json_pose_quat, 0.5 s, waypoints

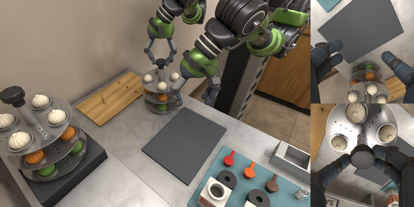R 487 -36 220, 7 8 -99, -74 67 0, 31, tips 0 -25 145, 12 23 146, -12 23 147. L 563 192 226, 0 0 -100, 87 -49 0, 59, tips 0 39 145, 12 -38 147, -12 -38 147. Base. Camera 876 417 575, -44 -57 -70, -77 64 -3
{"right": {"position": [0.487, -0.036, 0.220], "rotation": [0.048, -0.407, 0.912, 0.020], "gripper": 0.031, "thumb": [0.000, -0.025, 0.145], "index": [0.012, 0.023, 0.146], "middle": [-0.012, 0.023, 0.147]}, "left": {"position": [0.563, 0.192, 0.226], "rotation": [0.000, -0.862, -0.507, 0.000], "gripper": 0.059, "thumb": [0.000, 0.039, 0.145], "index": [0.012, -0.038, 0.147], "middle": [-0.012, -0.038, 0.147]}, "base": [0.000, 0.000, 0.000]}

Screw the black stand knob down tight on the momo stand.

{"right": {"position": [0.516, -0.095, 0.274], "rotation": [0.061, -0.421, 0.905, 0.031], "gripper": 0.062, "thumb": [0.000, -0.040, 0.145], "index": [0.012, 0.040, 0.146], "middle": [-0.012, 0.039, 0.146]}, "left": {"position": [0.563, 0.192, 0.227]}}
